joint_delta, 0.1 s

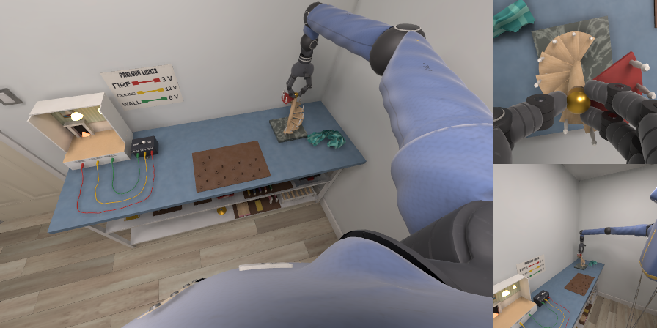R joints 85 36 -92 43 -83 1 21, 976 -532 283, 0 0 -100, 25 97 0, 14, tips 0 -19 175, 15 19 178, -15 17 178. Torso joints 928. Base. Head -14 54. Camera 130 -26 933, 56 -14 -82, -25 -97 0

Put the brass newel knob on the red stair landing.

R492501519500494485752486t500507498i500495499m500493498 B500500500
